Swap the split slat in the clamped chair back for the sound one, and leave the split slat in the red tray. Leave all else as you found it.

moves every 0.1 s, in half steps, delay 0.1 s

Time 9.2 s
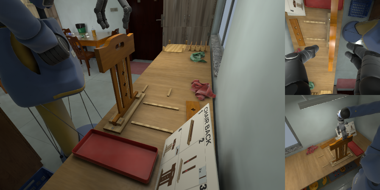C533 R468517431497600501406497535084t500446677i515552678m485552678e382433360

hold
hold
hold
hold
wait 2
R496516500t500508500i500492500m500492500
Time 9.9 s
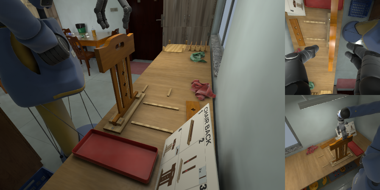C533 R468517431497600501406497535084t500446677i515552678m485552678e382433360

R495536498t500512500i500488500m500488500
R497554497t500512500i500488500m500488500
R497564499t500512500i500488500m500488500
R496568502t500512500i500488500m500488500
R496568502t500512500i500488500m500488500
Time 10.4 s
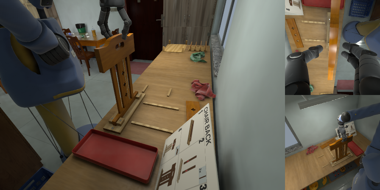C533 R468532430497600501407497535051t500463677i515536678m485536678e389441352

R496562502t500513500i500488500m500488500
R496554502t500513500i500488500m500488500
R497542503t500513500i500488500m500488500
R496532502t500503499i500497499m500497499
R496516502t500510496i500493497m500493497
